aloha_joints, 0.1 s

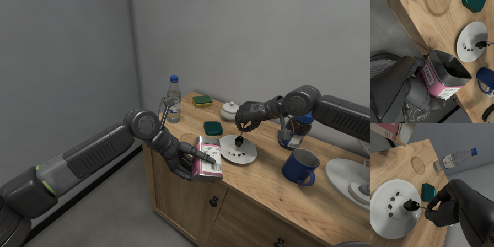R joints 65 98 -59 109 95 -43 -35, 454 -481 100, 26 -26 -93, 77 64 4, 0, tips 17 35 124, 17 53 125, 6 44 69, -10 41 61, -21 40 55. L joints 82 -6 -75 73 98 -70 105, 375 -267 98, -69 -67 -25, -41 8 91, 67, tips 18 -7 125, 20 -89 125, 3 -88 125, -13 -88 122, -28 -85 109. Torso joints 204. Camera 139 -46 500, 67 -40 -63, -47 -88 6
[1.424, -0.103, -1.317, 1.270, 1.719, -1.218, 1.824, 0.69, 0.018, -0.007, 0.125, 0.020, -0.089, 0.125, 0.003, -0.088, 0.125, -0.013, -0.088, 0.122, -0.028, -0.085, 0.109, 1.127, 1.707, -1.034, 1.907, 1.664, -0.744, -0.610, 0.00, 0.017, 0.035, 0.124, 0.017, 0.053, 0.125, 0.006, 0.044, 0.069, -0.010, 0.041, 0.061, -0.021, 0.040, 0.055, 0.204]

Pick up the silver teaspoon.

[1.424, -0.103, -1.317, 1.269, 1.719, -1.219, 1.824, 0.54, 0.019, -0.056, 0.111, 0.020, -0.060, 0.121, 0.004, -0.071, 0.122, -0.012, -0.082, 0.122, -0.027, -0.083, 0.110, 1.098, 1.771, -1.062, 2.044, 1.424, -0.614, -0.459, 0.00, 0.018, 0.041, 0.124, 0.017, 0.048, 0.125, 0.006, 0.044, 0.069, -0.010, 0.041, 0.060, -0.021, 0.040, 0.055, 0.204]
